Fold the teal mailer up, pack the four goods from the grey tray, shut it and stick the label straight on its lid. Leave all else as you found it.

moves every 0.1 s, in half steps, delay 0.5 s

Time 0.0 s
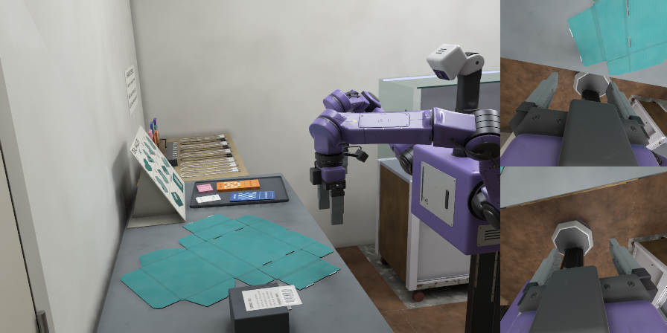C517 R567626631500600500487500599094e608586703 L543622525500600500487500599094e623570501

hold
R500496500 L500496500
R500488500e500490500 L500490500e500490500
R500478500e500478500 L500478500e500476500
R500464500e500464500 L500464500e500462500
R500454500e500454500 L502452500e500454500
R500442500e502446498 L502442500e500448502
R500438500e502444498 L500438500e502446502
R502440500e502444498 L500442500e500446502
R502444500e502446498 L500444500e500446502
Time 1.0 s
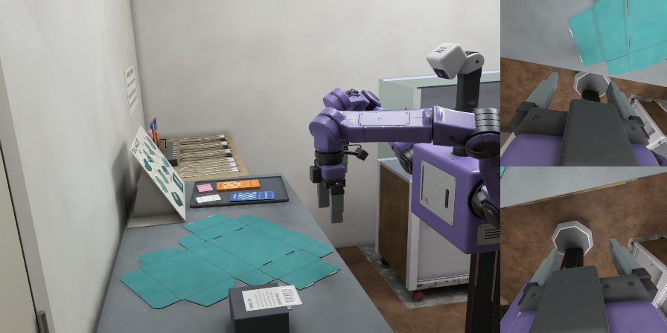C517 R567624631500600500487500599094e608584703 L542620525500600500487500599094e623569501

R500448500e500448500 L500448500e500448500
R500450500e500448500 L500448500e500448500
R500448500e500448500 L500448500e500448500
R500450500e500448500 L500450500e500448500
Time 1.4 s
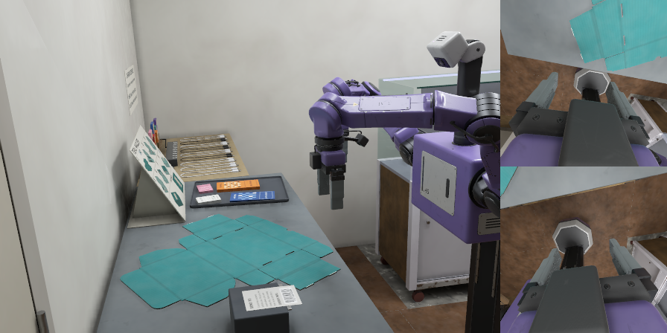C517 R567615631500600500487500599094e608576703 L543611525500600500487500599094e623560501

R500448500e500448500 L500448500e500448500
R500448500e500448500 L500448500e500448500
R500446500e500448500 L500446500e500448500
R500446500e500448500 L500448500e500448500
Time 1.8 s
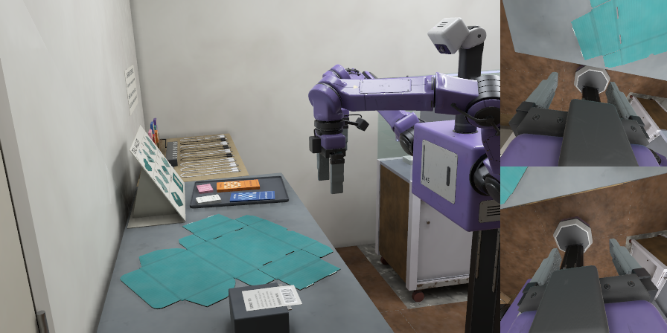C517 R567605631500600500487500599094e608566703 L543601525500600500487500599094e623551501

R500448500e500448500 L500448500e500448500
R502450500e500450500 L500450500e500448498
R502450500e500450500 L500450500e500448498
R500450500e500448500 L500450500e500448500
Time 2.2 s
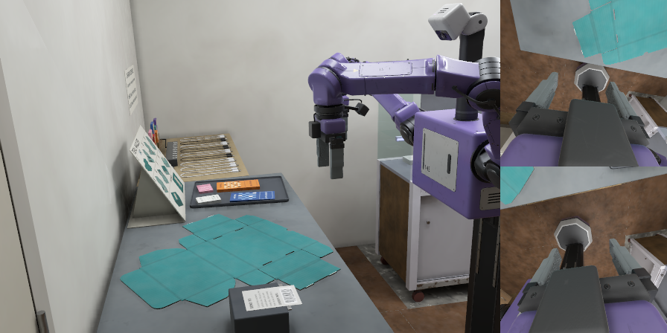C517 R567596631500600500487500599094e608557703 L543592525500600500487500599094e623542501

R500448500e500448500 L500448500e500448500
R500448500e500448500 L500448500e500448500
R500454500e498452502 L500454500e500450498
R500466500e496458504 L500464500e500454496
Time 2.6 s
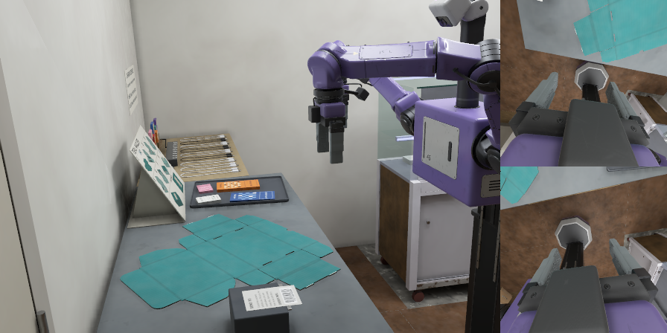C517 R567587631500600500487500599094e608548703 L542583525500600500487500599094e623533501

R500478500 L500478500e500470496
hold
R500496500
hold
